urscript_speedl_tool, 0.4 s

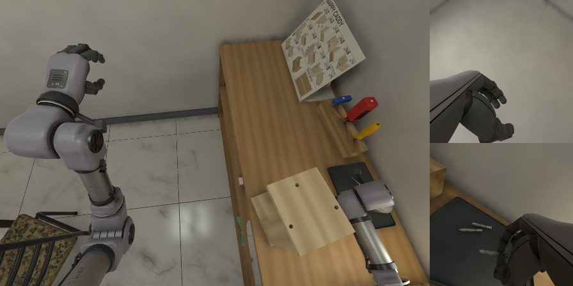R 565 750 99, 0 100 0, 100 0 2, 0, tips 16 37 108, 21 53 109, 5 45 64, -12 42 57, -28 39 53. L -293 358 360, -4 67 74, -9 74 -67, 36, tips 15 -21 124, 23 -72 125, 5 -73 125, -13 -72 122, -34 -74 110. Base. Head 0 66. Camera 1570, 0 91 41, 100 0 0

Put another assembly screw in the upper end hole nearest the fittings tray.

speedl(in_tool([0.036, 0.001, -0.015, 0.06, -0.06, -0.35]), a=5) # right
rq_move(254) # right
set_thumb([0.000, 0.000, 0.000]) # right
set_index([0.000, 0.000, 0.000]) # right
set_middle([0.000, 0.000, 0.000]) # right
set_ring([0.000, 0.000, 0.000]) # right
set_little([0.000, 0.000, 0.000]) # right
speedl(in_tool([0.000, 0.000, 0.000, 0.00, 0.00, 0.00]), a=5) # left
rq_move(158) # left
set_thumb([0.000, 0.000, 0.000]) # left
set_index([0.000, 0.000, 0.000]) # left
set_middle([0.000, 0.000, 0.000]) # left
set_ring([0.000, 0.000, 0.000]) # left
set_little([0.000, 0.000, 0.000]) # left
set_base([0.000, 0.000, 0.000])
set_head([0.00, 0.00])
